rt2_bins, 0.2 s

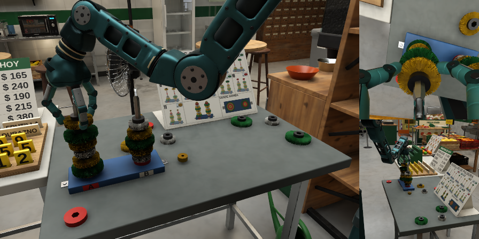R 505 247 189, 0 0 -100, -61 -80 0, 62, tips 0 -39 152, 34 20 152, -34 20 152. Base. Camera -96 447 452, 67 -61 -42, -68 -74 -2

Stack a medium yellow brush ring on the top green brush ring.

0 128 128 124 128 128 128 174 128 128 128 128 128 128 128 128 128 128 128 128
